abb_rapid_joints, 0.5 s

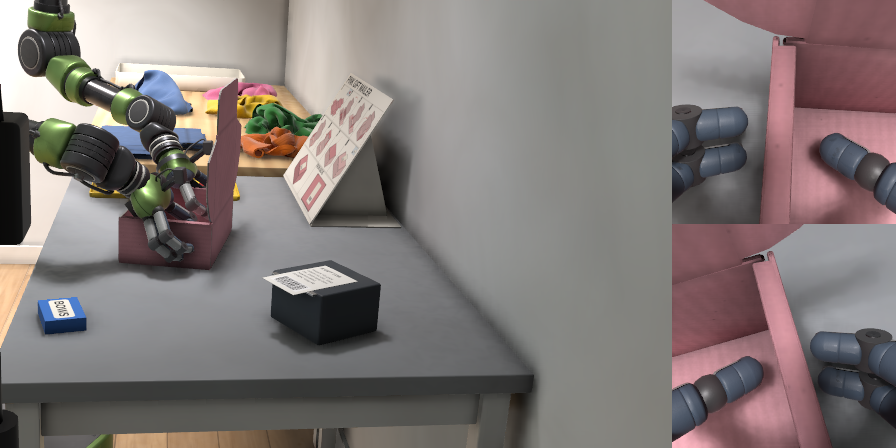R joints -3 -7 89 54 -55 52, 550 -123 808, 66 6 -75, 6 -100 -2, 27, tips 0 -20 128, 12 23 131, -12 26 131. L joints -21 -15 96 26 -31 92, 496 94 809, 64 18 -74, 24 -97 -2, 39, tips 0 28 129, 12 -28 131, -12 -28 131. Torso joints 696. Base. Camera 1168 -1415 1284, -26 92 -28, 95 30 7
T_ROB_R: MoveAbsJ [-2.6,-6.9,88.6,54.1,-55.1,51.7], vmax, fine, tool0;
T_ROB_R: g_MoveTo 27.4;
T_ROB_R: Set_thumb [0.0,-20.1,128.2];
T_ROB_R: Set_index [11.5,22.7,130.8];
T_ROB_R: Set_middle [-11.5,26.2,131.3];
T_ROB_L: MoveAbsJ [-21.0,-15.1,96.5,26.0,-30.9,92.3], vmax, fine, tool0;
T_ROB_L: g_MoveTo 39.3;
T_ROB_L: Set_thumb [0.0,28.5,129.0];
T_ROB_L: Set_index [11.5,-27.8,130.7];
T_ROB_L: Set_middle [-11.5,-28.1,130.7];
Set_torso [695.8];
Set_base [0.0,0.0,0.0];

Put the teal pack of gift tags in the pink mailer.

T_ROB_R: MoveAbsJ [-0.9,-13.4,107.0,49.3,-63.0,61.6], vmax, fine, tool0;
T_ROB_R: g_MoveTo 36.4;
T_ROB_R: Set_thumb [0.0,-26.6,129.3];
T_ROB_R: Set_index [11.5,25.3,130.6];
T_ROB_R: Set_middle [-11.5,28.2,130.5];
T_ROB_L: MoveAbsJ [-22.2,-22.6,115.9,21.2,-42.1,102.2], vmax, fine, tool0;
T_ROB_L: g_MoveTo 39.9;
T_ROB_L: Set_thumb [0.0,28.0,129.0];
T_ROB_L: Set_index [11.5,-28.5,130.4];
T_ROB_L: Set_middle [-11.5,-28.2,130.5];
